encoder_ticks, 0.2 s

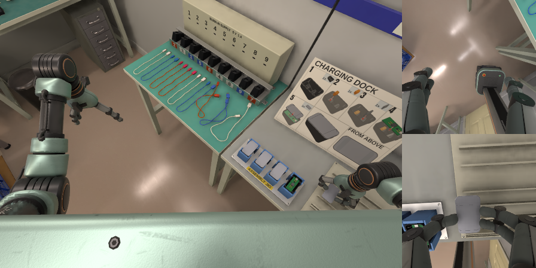R joints -32 54 97 50 -63 142, 269 -496 878, -1 -2 -100, -71 -70 2, 33, tips 0 -26 129, 12 24 131, -12 24 130. L joints 21 22 93 22 -114 91, 505 359 1050, 0 0 -100, 0 -100 0, 126, tips 0 75 145, 12 -74 147, -12 -74 147. Torso joints 902. Base. Camera 117 -2 1645, 47 -1 -88, -1 -100 0
1689,2661,3149,2612,1332,3668,33,0,-26,129,12,24,131,-12,24,130,2284,2293,3107,2299,754,3086,126,0,75,145,12,-74,147,-12,-74,147,902,0,0,2048

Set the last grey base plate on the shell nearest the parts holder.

1749,2546,3208,2499,1218,3693,30,0,-24,128,12,23,130,-12,23,130,2285,2294,3107,2300,755,3086,126,0,75,145,12,-74,147,-12,-74,147,902,0,0,2048
